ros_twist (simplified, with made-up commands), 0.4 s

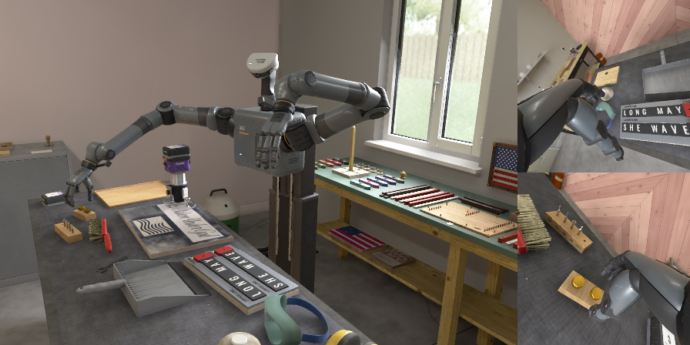R 664 -478 69, 0 0 -100, 99 12 0, 63, tips 17 7 124, 27 86 125, 6 86 125, -13 40 66. L 427 413 374, 0 0 -100, -90 -43 -1, 96, tips 17 13 122, 29 -106 123, 6 -107 125, -18 -107 121. Base. Camera 1280 1308 674, -65 -72 -27, -74 67 1

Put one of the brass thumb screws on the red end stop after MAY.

right_twist: {linear: {x: 0.000, y: 0.000, z: -0.006}, angular: {x: 0.00, y: 0.00, z: 0.02}}
right_gripper: {position: 0.050}
right_thumb: {thumb_x: 0.001, thumb_y: 0.022, thumb_z: 0.000}
right_index: {index_x: 0.000, index_y: -0.015, index_z: 0.000}
right_middle: {middle_x: 0.000, middle_y: -0.022, middle_z: 0.000}
right_ring: {ring_x: 0.000, ring_y: 0.000, ring_z: 0.000}
left_twist: {linear: {x: 0.000, y: 0.000, z: 0.000}, angular: {x: 0.00, y: 0.00, z: 0.00}}
left_gripper: {position: 0.096}
left_thumb: {thumb_x: 0.000, thumb_y: 0.000, thumb_z: 0.000}
left_index: {index_x: 0.000, index_y: 0.000, index_z: 0.000}
left_middle: {middle_x: 0.000, middle_y: 0.000, middle_z: 0.000}
left_ring: {ring_x: 0.000, ring_y: 0.000, ring_z: 0.000}
cmd_vel: {linear: {x: 0.000, y: 0.000}, angular: {z: 0.000}}
